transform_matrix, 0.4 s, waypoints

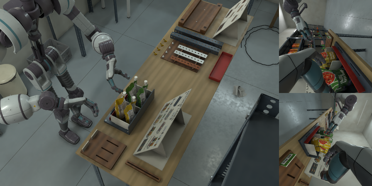R 578 -265 197, 84 -14 -52, 17 99 1, 34, tips 21 31 153, 30 85 154, 5 85 154. L 582 60 141, 78 9 -62, -12 99 -1, 97, tips 21 1 154, 30 -116 155, 6 -116 155. Base. Camera 1216 -812 1499, -30 51 -81, 87 50 -1
right matrix: -0.513 0.172 0.841 0.578 0.097 0.985 -0.142 -0.265 -0.853 0.009 -0.522 0.197; gripper: 0.034; thumb: 0.021 0.031 0.153; index: 0.030 0.085 0.154; middle: 0.005 0.085 0.154
left matrix: -0.611 -0.119 0.782 0.582 -0.078 0.993 0.089 0.060 -0.787 -0.007 -0.616 0.141; gripper: 0.097; thumb: 0.021 0.001 0.154; index: 0.030 -0.116 0.155; middle: 0.006 -0.116 0.155
base: 0.000 0.000 0.000

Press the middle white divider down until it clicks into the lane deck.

right matrix: -0.512 0.174 0.841 0.577 0.098 0.985 -0.144 -0.265 -0.854 0.009 -0.521 0.196; thumb: 0.021 0.030 0.153; index: 0.030 0.085 0.155
left matrix: -0.544 -0.095 0.834 0.568 -0.079 0.995 0.062 0.045 -0.835 -0.032 -0.549 0.126; gripper: 0.067; thumb: 0.021 -0.014 0.154; index: 0.030 -0.100 0.155; middle: 0.006 -0.098 0.155
base: -0.001 0.001 0.000
